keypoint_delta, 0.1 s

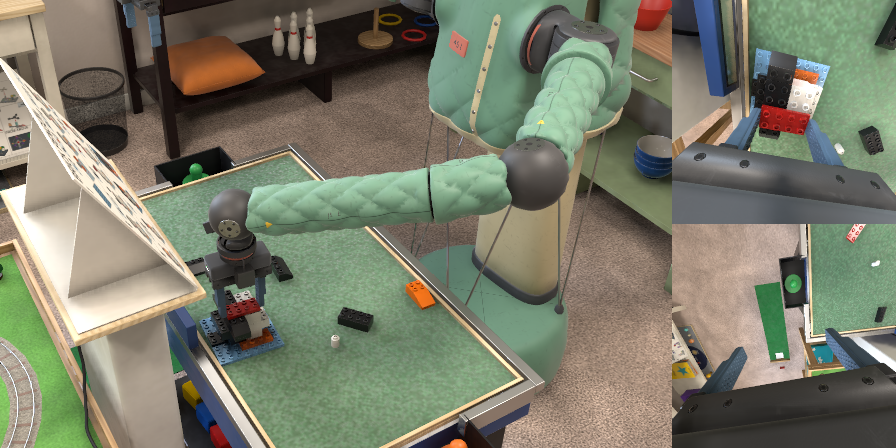R -420 827 1763, 0 100 0, 60 0 -80, 110. L -168 1093 1169, 0 100 0, 91 0 41, 63. Base. Camera 1198, 0 61 79, 100 -1 0

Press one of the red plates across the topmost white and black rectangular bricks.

R499501499 L500513500491499496509500504 B500500500
